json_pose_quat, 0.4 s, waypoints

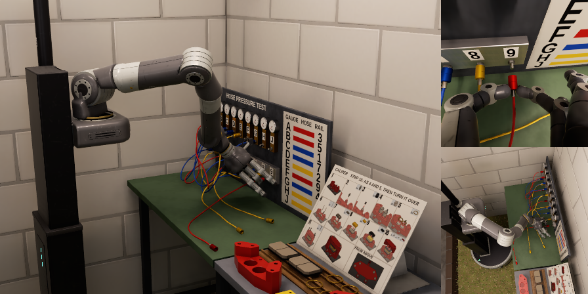R 676 -99 114, 69 -13 -72, -19 -98 -1, 9, tips 0 -19 159, 30 101 173, 0 13 160, -30 101 173. Base. Camera -509 -1946 830, 47 85 -26, 88 -48 -1
{"arm": {"position": [0.676, -0.099, 0.114], "rotation": [0.033, 0.922, -0.088, 0.376], "gripper": 0.009, "thumb": [0.000, -0.019, 0.159], "index": [0.030, 0.101, 0.173], "middle": [0.000, 0.013, 0.160], "ring": [-0.030, 0.101, 0.173]}, "base": [0.000, 0.000, 0.000]}

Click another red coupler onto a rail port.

{"arm": {"position": [0.681, -0.100, 0.113], "rotation": [0.036, 0.921, -0.094, 0.376], "gripper": 0.000, "thumb": [0.000, -0.001, 0.147], "index": [0.030, 0.097, 0.175], "middle": [0.000, -0.015, 0.140], "ring": [-0.030, 0.097, 0.175]}}
